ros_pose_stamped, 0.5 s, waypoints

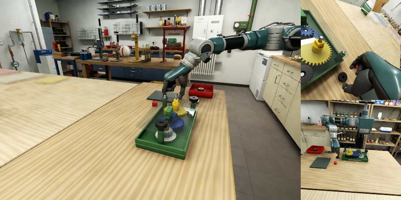R 529 -274 57, 0 0 -100, 91 42 0, 27, tips 15 18 124, 15 76 125, 6 43 74, -10 41 66, -21 39 59. Base. Camera 383 331 290, 35 -86 -37, -93 -38 -1
pose: {position: {x: 0.5294, y: -0.2737, z: 0.0566}, orientation: {x: -0.538, y: -0.843, z: 0.002, w: 0.001}}
gripper: {position: 0.0272}
thumb: {thumb_x: 0.0149, thumb_y: 0.0176, thumb_z: 0.1245}
index: {index_x: 0.0151, index_y: 0.0761, index_z: 0.1254}
middle: {middle_x: 0.0061, middle_y: 0.0434, middle_z: 0.0739}
ring: {ring_x: -0.0103, ring_y: 0.0405, ring_z: 0.0659}
little: {little_x: -0.0212, little_y: 0.0390, little_z: 0.0594}
base: {forward: 0.0000, left: 0.0000, turn_left: 0.000}

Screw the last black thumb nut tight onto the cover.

pose: {position: {x: 0.5308, y: -0.2746, z: 0.0459}, orientation: {x: -0.487, y: -0.874, z: 0.001, w: -0.001}}
gripper: {position: 0.0270}
thumb: {thumb_x: 0.0143, thumb_y: 0.0178, thumb_z: 0.1248}
index: {index_x: 0.0153, index_y: 0.0766, index_z: 0.1255}
middle: {middle_x: 0.0061, middle_y: 0.0436, middle_z: 0.0738}
ring: {ring_x: -0.0104, ring_y: 0.0407, ring_z: 0.0652}
little: {little_x: -0.0214, little_y: 0.0391, little_z: 0.0586}
base: {forward: 0.0002, left: 0.0001, turn_left: 0.000}
